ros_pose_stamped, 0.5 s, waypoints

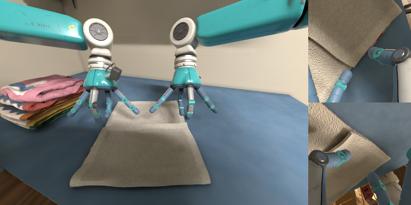R 413 -55 67, -47 -6 -88, -88 -11 47, 37, tips 0 -25 123, 92 0 113, 0 25 123, -95 0 110. L 381 177 65, -47 -6 -88, -87 -11 47, 37, tips 0 25 123, 96 0 109, 0 -25 123, -90 0 114. Base. Head 6 31. Camera 167 9 252, 85 9 -52, 10 -99 0
right_pose: {position: {x: 0.4134, y: -0.0554, z: 0.0674}, orientation: {x: 0.728, y: -0.642, z: -0.160, w: 0.181}}
right_gripper: {position: 0.0366}
right_thumb: {thumb_x: 0.0000, thumb_y: -0.0249, thumb_z: 0.1233}
right_index: {index_x: 0.0916, index_y: 0.0000, index_z: 0.1126}
right_middle: {middle_x: 0.0000, middle_y: 0.0251, middle_z: 0.1234}
right_ring: {ring_x: -0.0948, ring_y: 0.0000, ring_z: 0.1099}
left_pose: {position: {x: 0.3806, y: 0.1771, z: 0.0645}, orientation: {x: 0.728, y: -0.640, z: -0.160, w: 0.183}}
left_gripper: {position: 0.0366}
left_thumb: {thumb_x: 0.0000, thumb_y: 0.0250, thumb_z: 0.1229}
left_index: {index_x: 0.0961, index_y: 0.0000, index_z: 0.1087}
left_middle: {middle_x: 0.0000, middle_y: -0.0251, middle_z: 0.1232}
left_ring: {ring_x: -0.0904, ring_y: 0.0000, ring_z: 0.1135}
base: {forward: 0.0000, left: 0.0000, turn_left: 0.000}
head: {pan: 0.100, tilt: 0.550}

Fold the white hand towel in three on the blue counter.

right_pose: {position: {x: 0.4202, y: -0.0549, z: 0.0881}, orientation: {x: 0.735, y: -0.649, z: -0.128, w: 0.146}}
right_gripper: {position: 0.0368}
right_thumb: {thumb_x: 0.0000, thumb_y: -0.0248, thumb_z: 0.1233}
right_index: {index_x: 0.0934, index_y: 0.0000, index_z: 0.1107}
right_middle: {middle_x: 0.0000, middle_y: 0.0252, middle_z: 0.1235}
right_ring: {ring_x: -0.0966, ring_y: 0.0000, ring_z: 0.1082}
left_pose: {position: {x: 0.3879, y: 0.1778, z: 0.0847}, orientation: {x: 0.737, y: -0.648, z: -0.127, w: 0.144}}
left_gripper: {position: 0.0365}
left_thumb: {thumb_x: 0.0000, thumb_y: 0.0257, thumb_z: 0.1228}
left_index: {index_x: 0.0957, index_y: 0.0000, index_z: 0.1092}
left_middle: {middle_x: 0.0000, middle_y: -0.0248, middle_z: 0.1231}
left_ring: {ring_x: -0.0943, ring_y: 0.0000, ring_z: 0.1106}
